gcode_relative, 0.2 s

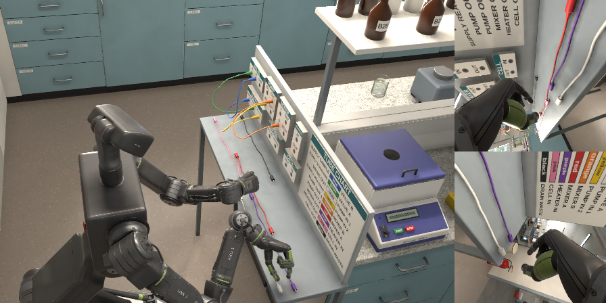R 499 -258 81, 1 -80 -60, 100 -1 2, 11, tips 15 28 125, 16 65 125, 6 44 74, -10 40 66, -22 39 60. L 502 158 81, 1 80 -60, -100 -1 -2, 11, tips 15 -28 124, 15 -65 125, 6 -43 74, -10 -40 66, -21 -39 59. Base. Camera -18 -1043 1373, 26 71 -66, 95 -29 7

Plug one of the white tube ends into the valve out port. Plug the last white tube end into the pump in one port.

T1 G91 G1 X0.5 Y0.1 Z-6.6
T2 G91 G1 X-0.1 Y-0.5 Z-6.3
